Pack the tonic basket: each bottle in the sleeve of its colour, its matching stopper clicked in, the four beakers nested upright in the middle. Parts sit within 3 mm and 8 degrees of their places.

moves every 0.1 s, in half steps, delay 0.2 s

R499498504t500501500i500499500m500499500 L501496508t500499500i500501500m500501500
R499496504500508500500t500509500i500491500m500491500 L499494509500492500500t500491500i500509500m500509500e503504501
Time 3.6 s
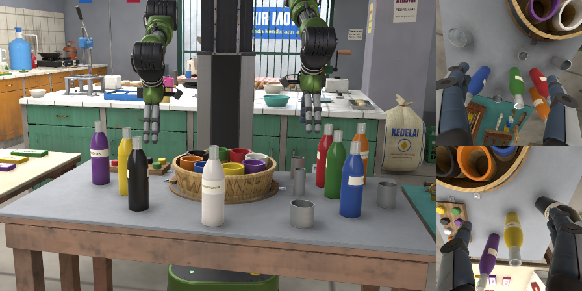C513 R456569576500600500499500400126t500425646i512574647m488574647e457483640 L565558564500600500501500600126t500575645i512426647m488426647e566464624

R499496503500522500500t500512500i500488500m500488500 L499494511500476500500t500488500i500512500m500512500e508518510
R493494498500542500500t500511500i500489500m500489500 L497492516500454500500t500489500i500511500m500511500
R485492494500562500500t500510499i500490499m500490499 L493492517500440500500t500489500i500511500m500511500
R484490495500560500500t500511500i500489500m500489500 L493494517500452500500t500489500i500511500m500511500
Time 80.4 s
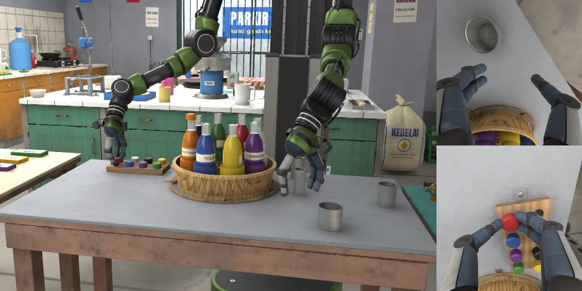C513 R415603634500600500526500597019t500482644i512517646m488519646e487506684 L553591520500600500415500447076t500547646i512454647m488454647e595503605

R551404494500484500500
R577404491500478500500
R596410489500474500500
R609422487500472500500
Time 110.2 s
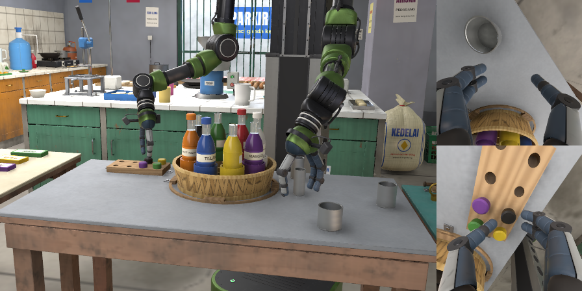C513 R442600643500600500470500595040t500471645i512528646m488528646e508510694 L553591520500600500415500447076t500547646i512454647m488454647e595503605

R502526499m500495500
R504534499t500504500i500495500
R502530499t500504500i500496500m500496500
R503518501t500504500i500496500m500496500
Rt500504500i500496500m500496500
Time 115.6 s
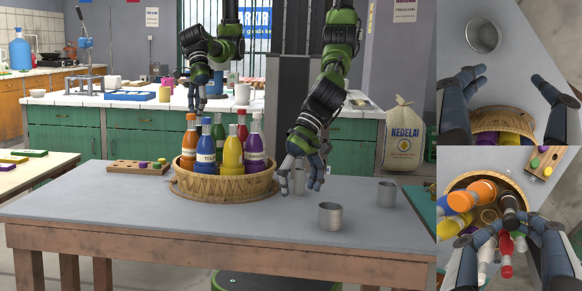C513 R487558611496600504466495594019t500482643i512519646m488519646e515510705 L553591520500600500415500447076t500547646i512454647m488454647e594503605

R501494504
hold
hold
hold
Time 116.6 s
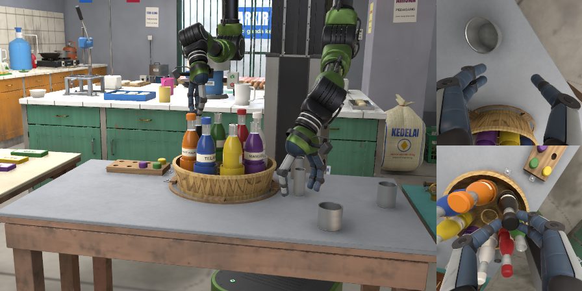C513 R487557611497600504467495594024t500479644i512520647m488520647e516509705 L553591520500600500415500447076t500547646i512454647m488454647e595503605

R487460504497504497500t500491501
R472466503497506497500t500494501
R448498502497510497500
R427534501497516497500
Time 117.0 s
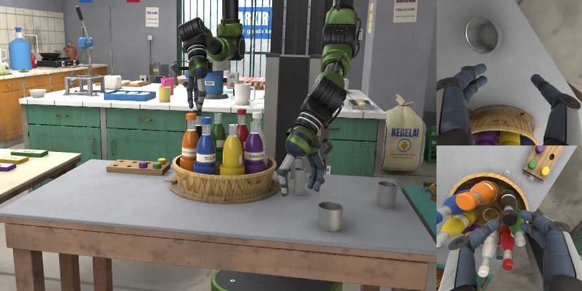C513 R486552611498600503469497595036t500473644i512527647m488526647e516509705 L553591520500600500415500447076t500547646i512454647m488454647e595503605

R413566506497520497500
R408584509496520499500
R409594518496520501500
R412600527498520501500
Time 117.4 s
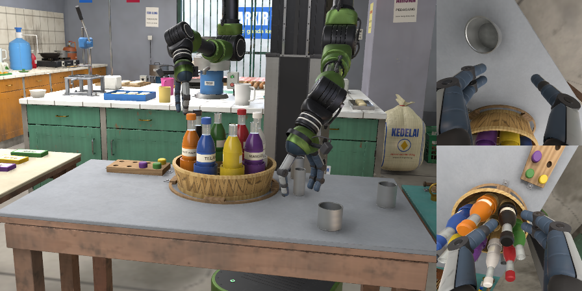C513 R474558611501600501478499598039t500471645i512528647m488528647e515510702 L553591520500600500415500447076t500547646i512454647m488454647e595503605

R415600537498522501500
R420600544501522502500
R422600551501522502500
R425598554501522502500
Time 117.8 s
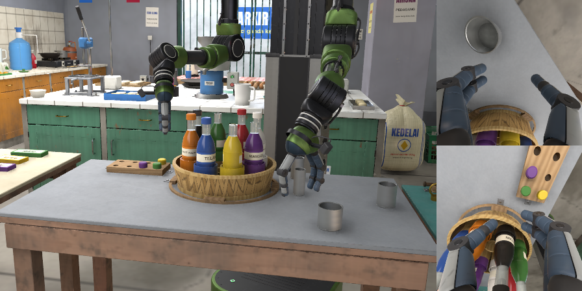C513 R457577616501600500492500600039t500471645i512528647m488528647e513510697 L553591520500600500415500447076t500547646i512454647m488454647e595503605

R428594556499520503500
R436588555499518503500
R448570547501516502500
R463550535501512502500
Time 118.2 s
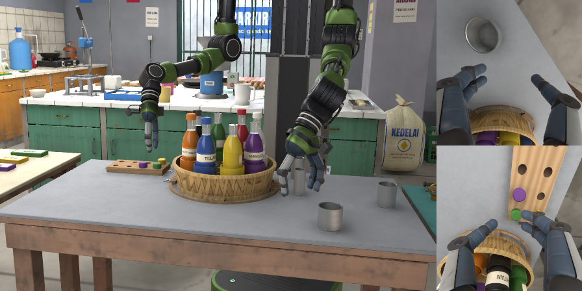C513 R446592624501600500502500600039t500471645i512528647m488528647e510510695 L553591520500600500415500447076t500547646i512454647m488454647e595503605

R479526520
hold
R499502504
hold
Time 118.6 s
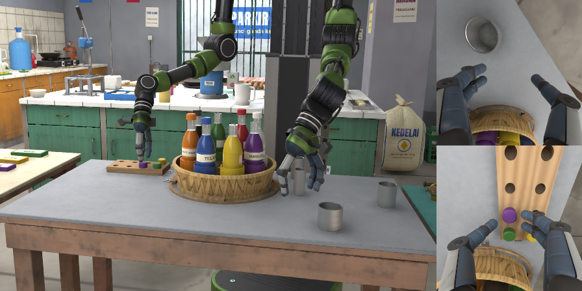C513 R440600629500600500509500600039t500471645i512528647m488528647e506510692 L553591520500600500415500447076t500547646i512454647m488454647e595503605

hold
R503512501t500504501i500494500m500495500
R502526499
R502532499m500495500
R500530500t500505500i500494500m500495500
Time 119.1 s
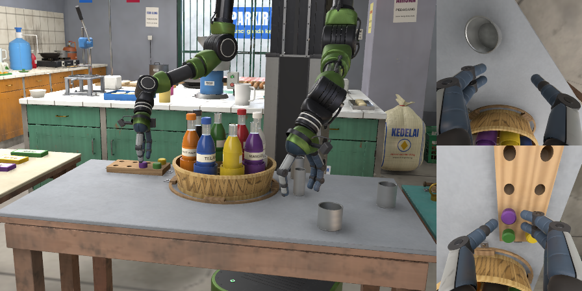C513 R440601629500600500509500600035t500473645i512526647m488526647e506510692 L553591520500600500415500447076t500547646i512454647m488454647e595503605

Rt500506500i500494500m500495500
R501510504t500506500i500494500m500495500
Rt500503500i500497500m500495500
Rt500507497i500495498m500495498
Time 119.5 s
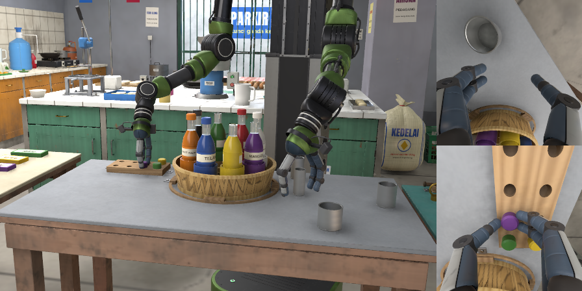C513 R440606629500600500509500600024t500479646i512519647m488520647e504509691 L553591520500600500415500447076t500547646i512454647m488454647e595503605

Rt500519492i500486494m500487495
Rt500529485i500478490m500479491
Rt500531484i500476489m500477490
R501496502
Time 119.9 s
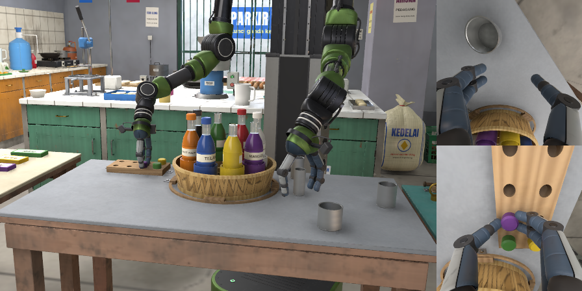C513 R440606629500600500509500600020t500480645i512518646m488518646e504509691 L553591520500600500415500447076t500547646i512454647m488454647e595503605

R501486502t500529485
R501474502
R503454501i500475489m500477490
R503434501500498500500
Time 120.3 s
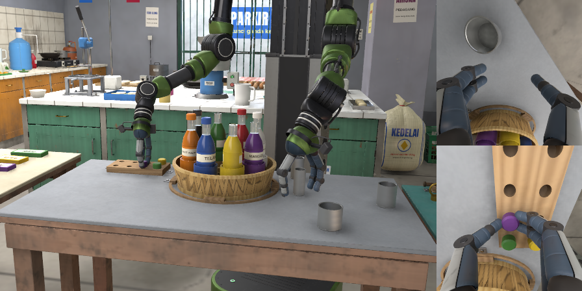C513 R440605629500600500509500600019t500481644i512518646m488518646e504509691 L553591520500600500415500447076t500547646i512454647m488454647e595503605

R504406501500494500500
R506386498500492500500
R509372497502490499500
R515366495502488499500
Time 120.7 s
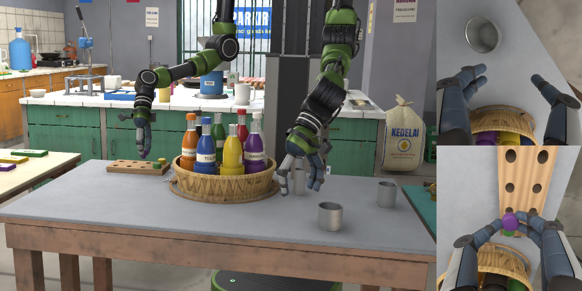C513 R440593629500600499507501600019t500481644i512518646m488518646e508510694 L553591520500600500415500447076t500547646i512454647m488454647e595503605

R522366491502486499500
R531368486500484500500
R544374479500482500500
R556382473499480498500
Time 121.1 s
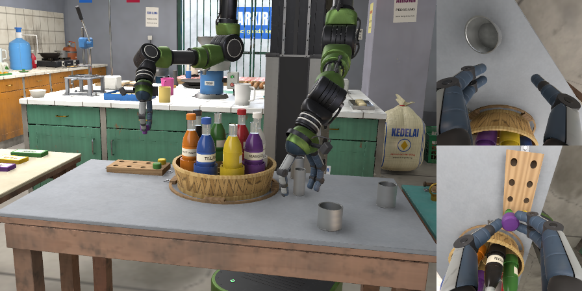C513 R443571628500600500500500600019t500482644i512518646m488518646e512510696 L553591520500600500415500447076t500547646i512454647m488454647e595503605

R574400463499478498500
R592420455501474497500
R607448448501474497500
R616468443499472498500
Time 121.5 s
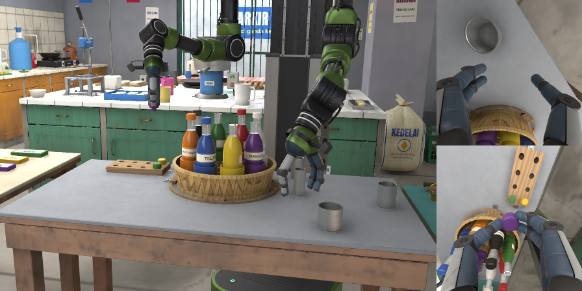C513 R452552622499600500488500599019t500482644i512518646m488518646e514510698 L553591520500600500415500447076t500547646i512454647m488454647e595503605

R620484441499472498500
R623492438499472498500
R623494438499474498500
R623494438497474499500t500528486
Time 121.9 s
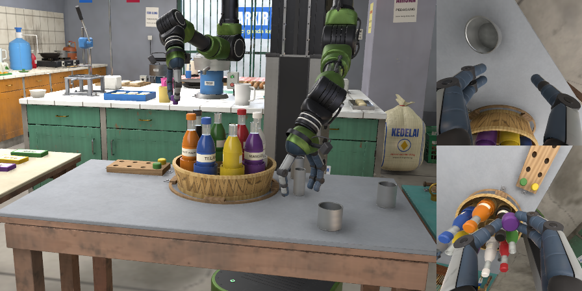C513 R472546613500600500472499596019t500482644i512518646m488518646e514510699 L553591520500600500415500447076t500547646i512454647m488454647e595503605

R623494438497474499500
R623494438497474499500
R623494438499472498500
R621496439499472498500
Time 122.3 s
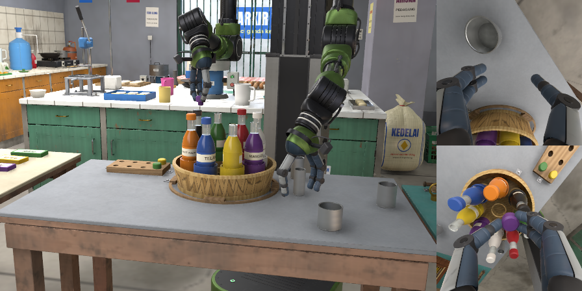C513 R492545602499600500458499591019t500481644i512518646m488518646e513510698 L553591520500600500415500447076t500547646i512454647m488454647e595503605

R623498438499472498500
R621504439499474498500
R615516441499474498500
R603528449499476498500
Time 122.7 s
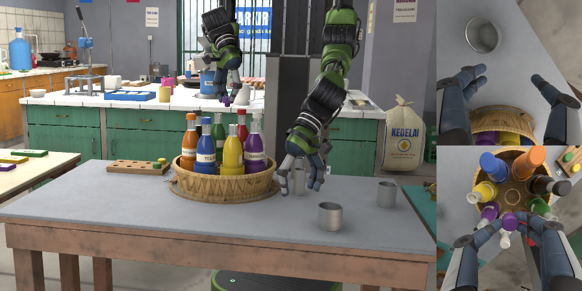C513 R513545592499600501444499583019t500481644i512518646m488518646e511510691 L553591520500600500415500447076t500547646i512454647m488454647e595503605

R574538463497482499500
R546540479497488499500
R520528491
hold
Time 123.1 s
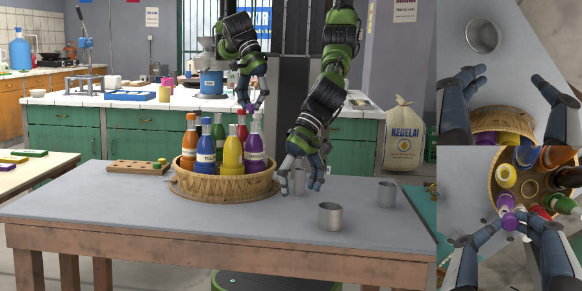C513 R529550584499600501434499575019t500481644i512518646m488518646e513509682 L554591519500600500415500447076t500547646i512454647m488454647e595503605

R501504502499498498500
hold
hold
hold
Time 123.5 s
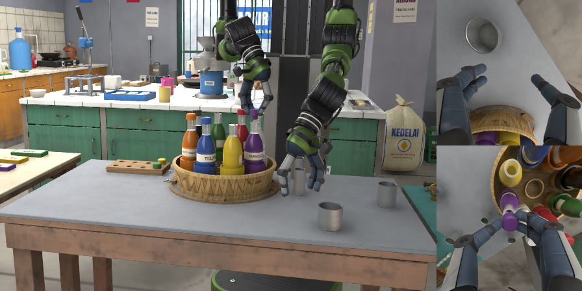C513 R530552583500600500432500574019t500481644i512518646m488518646e513509681 L553591520500600500415500447076t500547646i512454647m488454647e595503605

R500502500501500502500
R500502500501500504500
R501504497
R501506497504500505500
R500512500
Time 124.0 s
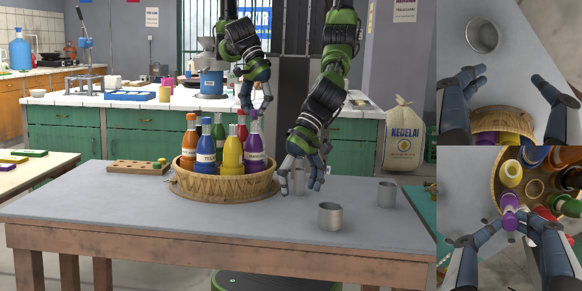C513 R530553582499600501432499573019t500481644i512518646m488518646e513509681 L554591520500600500415500447076t500547646i512454647m488454647e595503605

R500516500
R501520502t500527487i500474488m500476489
R501522502
R499524503
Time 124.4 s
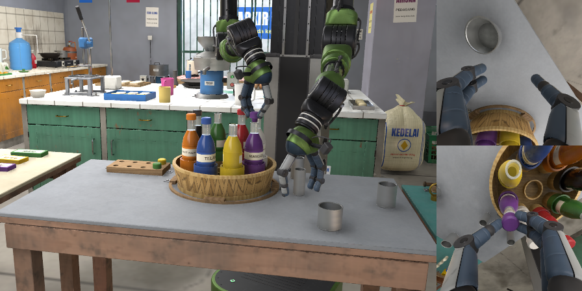C513 R530555582497600502432496573019t500481644i512518646m488518646e513508679 L553591520500600500415500447076t500547646i512454647m488454647e595503605

R499524503
R499524503
R499530504
R499530504t500529486i500476490m500477491
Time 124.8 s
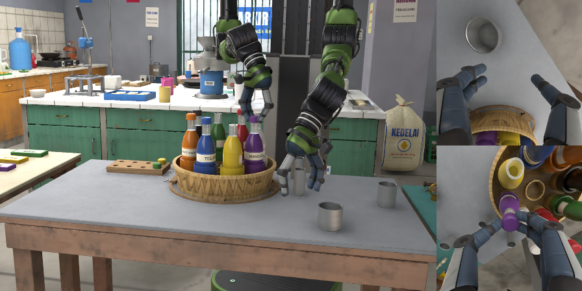C513 R530558582497600502432497573019t500481644i512518646m488518646e513508679 L554591520500600500415500447076t500547646i512454647m488454647e595503605

R499526504
R497516505
R497506505
R497498505
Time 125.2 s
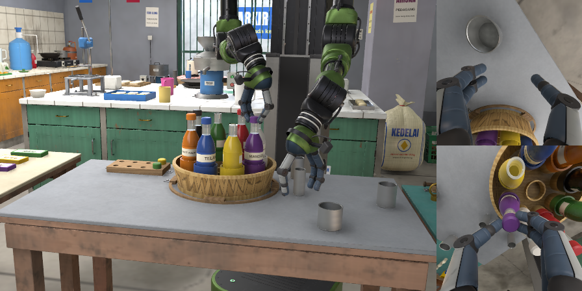C513 R530558582497600501432497573019t500482644i512518646m488519645e513508679 L554591520500600500415500447076t500547646i512454647m488454647e594502604

R499494504
R499494504
hold
hold
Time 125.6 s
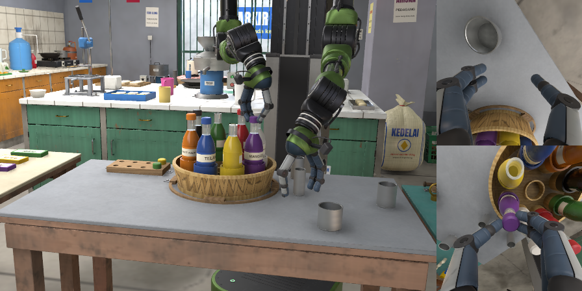C513 R530558582497600502432496573019t500482644i512518646m488519646e513508679 L553591519500600500415500447076t500547646i512454647m488454647e594503605

hold
hold
hold
hold
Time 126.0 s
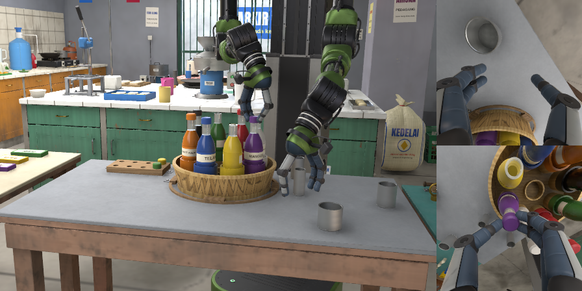C513 R530558582497600502432496573019t500482644i512519646m488519646e513508680 L553591520500600500415500447076t500547646i512454647m488454647e595503605

R501496502500502500500t500515494i500487496m500487496
Rt500499500i500499500m500499500
R501496502498504501500t500499500i500501500m500501500
R499494503498504501500t500498500i500503500m500503500
R499480503t500498500i500504500m500504500
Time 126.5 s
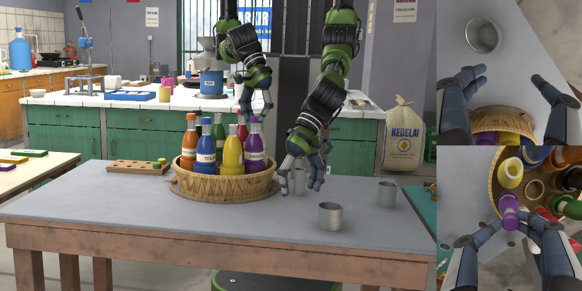C513 R530557582497600503433496574022t500480645i512519647m488520647e513508680 L553591520500600500415500447076t500547646i512454647m488454647e595503605

R496462508499502498500t500493500i500508500m500507500
R487448525497504499500t500491501
R473446551497508497500t500493501
R456460582497510499500t500497501i500502500
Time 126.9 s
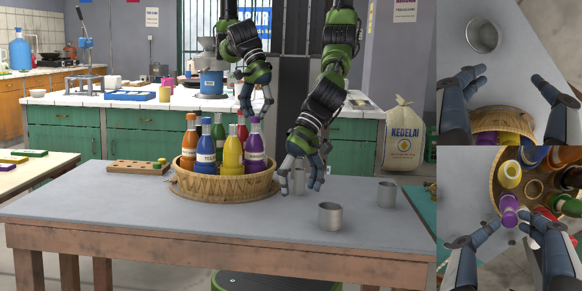C513 R530554582497600502434497575032t500476645i512525647m488525647e513508680 L554591520500600500415500447076t500547646i512454647m488454647e595503605

R440480606499514496500
R433500621499514498500
R428512625499516498500
R425520622499516498500
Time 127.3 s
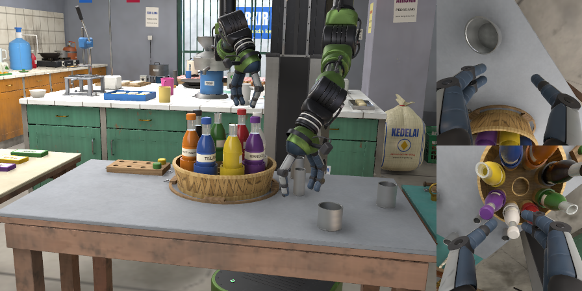C513 R522547595499600500439499579040t500471646i512528647m488528647e512510691 L554591520500600500415500447076t500547646i512454647m488454647e595503605

R418522614500516500500
R409524606500516500500
R399524597501514502500
R390526587501516502500
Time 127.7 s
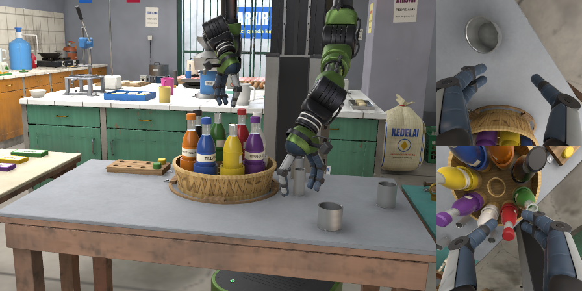C513 R509551615500600499447501585040t500471646i512528647m488528647e515508713 L553591520500600500415500447076t500547646i512454647m488454647e595503605

R382526575501516502500
R375526562501516502500
R370528552503514501500
R371538543503514501500
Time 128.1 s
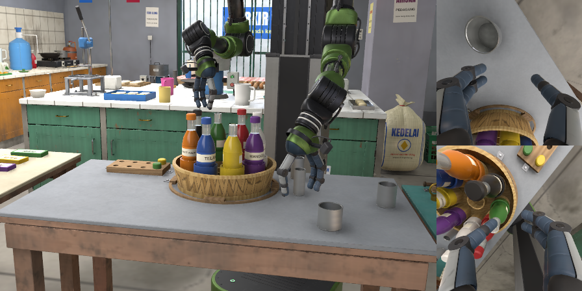C513 R490555629501600499455501589040t500471646i512528647m488528647e525506720 L553591520500600500415500447076t500547646i512454647m488454647e594503605

R375554537503514501500
R389578533501514502500
R404598528501514502500
R425616523501512502500
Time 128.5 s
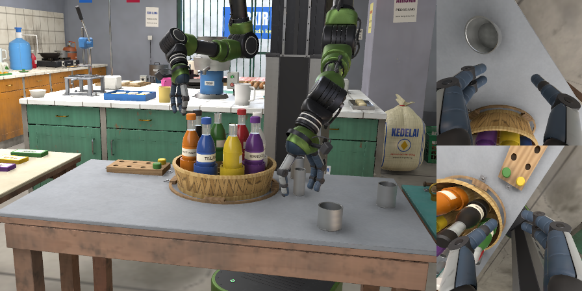C513 R469562636501600499462501593040t500471646i512528647m488528647e528507711 L553591520500600500415500447076t500547646i512454647m488454647e594503605

R444626516501510504500
R463630510501508504500
R477626508501508502500
R489604504
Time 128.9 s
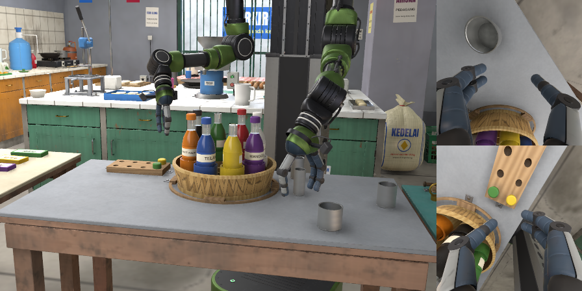C513 R457582640501600499469501595040t500471646i512528647m488528647e523509704 L553591520500600500415500447076t500547646i512454647m488454647e595503605

R495576504501504502500
R499542503
hold
R501504502
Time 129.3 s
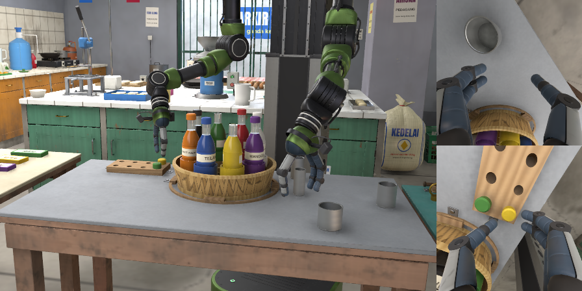C513 R454599640500600500472500596040t500471646i512528647m488528647e518510700 L553591520500600500415500447076t500547646i512454647m488454647e595503605

hold
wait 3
R502514499t500505500i500495500m500495500
R502526499499500498500t500506500i500494500m500494500
R502534499i500494500
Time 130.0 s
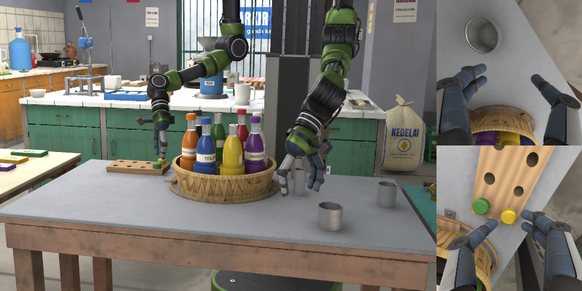C513 R454600640500600500472500596040t500471646i512528647m488528647e517510700 L553591520500600500415500447076t500547646i512454647m488454647e595503605

R500530500t500506500i500494500m500494500
Rt500506500i500494500m500494500
R501508502t500506500i500494500m500494500
Rt500501500i500493500m500499500
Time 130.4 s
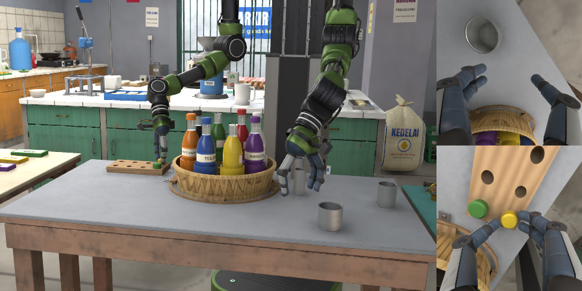C513 R455605640501600500472500596028t500477646i512522647m488522647e515510698 L553591520500600500415500447076t500547646i512454647m488454647e595503605

Rt500512495i500490496m500491496
Rt500523489i500482492m500482492
R501500502t500532482i500476488m500475489
R501488502t500526487i500480491m500481492
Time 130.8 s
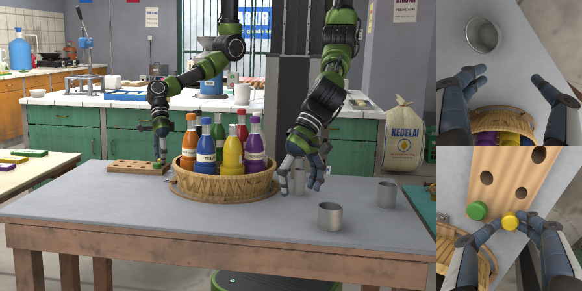C513 R455606640500600500472500596022t500479646i512518648m488519647e514510698 L553591520500600500415500447076t500547646i512454647m488454647e595503605

R501474502t500521491i500483493m500483494
R501452502i500482493
R501432502
R502406499500498500500
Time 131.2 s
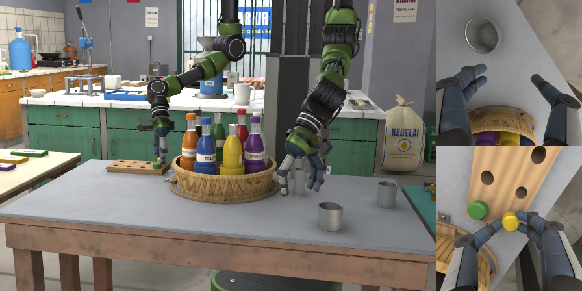C513 R455604640501600500472500596019t500482644i512519647m488519646e515510698 L553591520500600500415500447076t500547646i512454647m488454647e595503605

R506386498500496500500t500521491i500480492m500481493
R506370494500494500500t500524489i500478491m500479492
R511366490500494500500t500527487i500476489m500476490
R516364484500492500500t500528485i500474488m500475489
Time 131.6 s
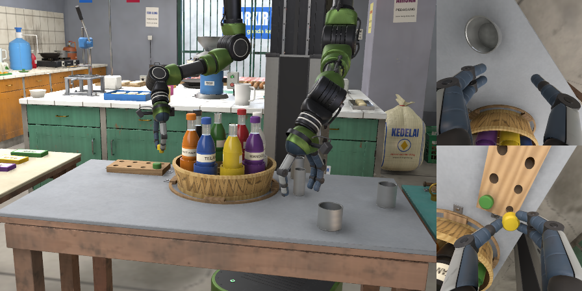C513 R455590640500600500471500596020t500482644i512519647m488519646e519509701 L553591520500600500415500447076t500547646i512454647m488454647e595503605

R522366478500492500500
R531372467499490498500t500528486
R540380455499490498500
R555400437499488498500
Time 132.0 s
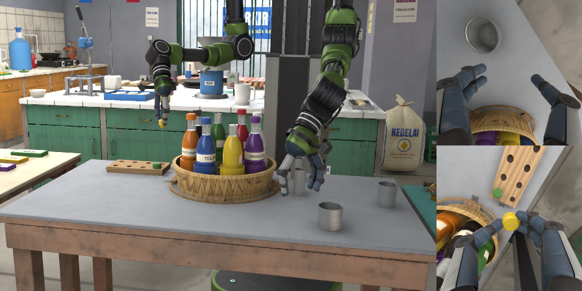C513 R457568637500600499467500595019t500482644i512519647m488519646e522509704 L553591520500600500415500447076t500547646i512454647m488454647e595503605

R567422423500488500500
R580450410500488500500
R586472404499488498500
R591486398499486498500
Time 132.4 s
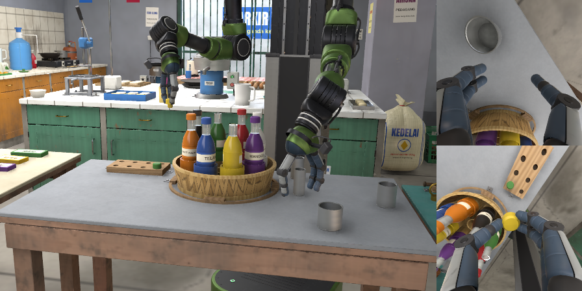C513 R465550628500600500461500592019t500482644i512519647m488519646e519509704 L553591520500600500415500447076t500547646i512454647m488454647e594503605

R591492398499486498500
R590492396499486498500
R590492396497486499500
R592494396497488499500
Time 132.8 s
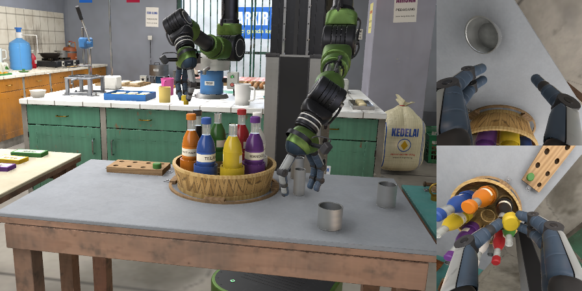C513 R480546611500600500454500589019t500482644i512519647m488519646e514510700 L553591520500600500415500447076t500547646i512454647m488454647e594503605

R593494398497488499500
R591496398499488498500
R589500399499486498500
R584514403497486499500
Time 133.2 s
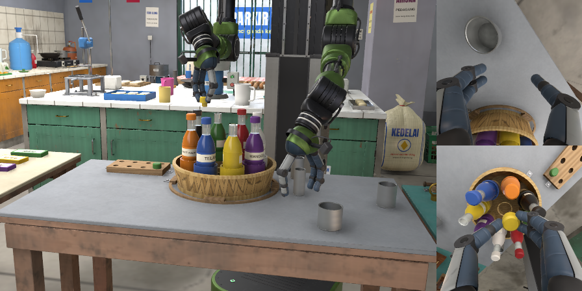C513 R495545593500600500448500585019t500482644i512519647m488519646e510510689 L553591520500600500415500447076t500547646i512454647m488454647e595503605

R577528413497488499500
R556538439497490499500
R533540466
R513528487
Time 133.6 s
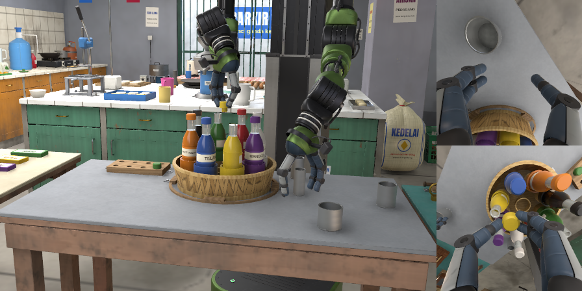C513 R509547576500600500441500581019t500482644i512519647m488519646e509507675 L553591520500600500415500447076t500547646i512454647m488454647e595503605

hold
hold
hold
hold
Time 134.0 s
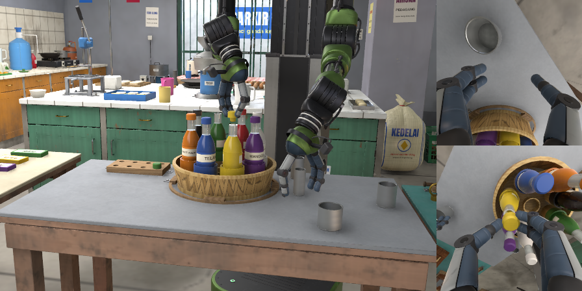C513 R514552572500600500439500580019t500482644i512519647m488519646e510506672 L554591520500600500415500447076t500547646i512454647m488454647e595503605

R500502500501500502500
R502504499503500503500t500527487
R502508499506500506500
R502514499508500506500
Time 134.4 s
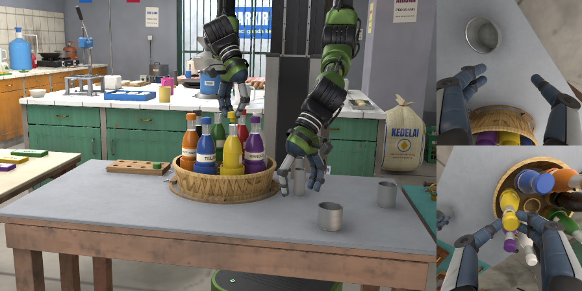C513 R514553571500600500439500580019t500482644i512519647m488519646e510506672 L553591520500600500415500447076t500547646i512454647m488454647e595503605

R502522499506500504500
R500530500503500503500
R501530502
R499526503
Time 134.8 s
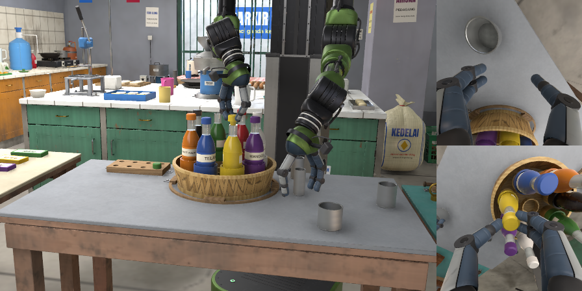C513 R514556571497600504439495579019t500482644i512519647m488519646e510506669 L553591520500600500415500447076t500547646i512454647m488454647e595503605

R499526504
R499532504
Rt500528485i500475489m500476490
hold
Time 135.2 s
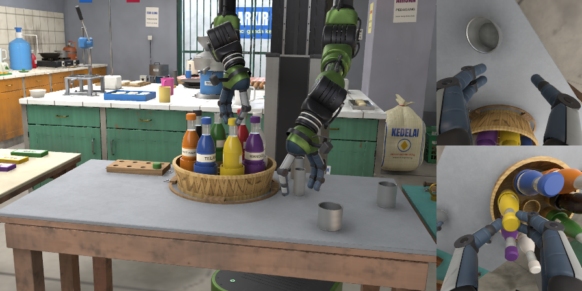C513 R514558571496600503439495579019t500483644i512519646m488519646e510506669 L554591520500600500415500447076t500547646i512454647m488454647e595503605

R497518505
R497506505
R497498505
R499494504
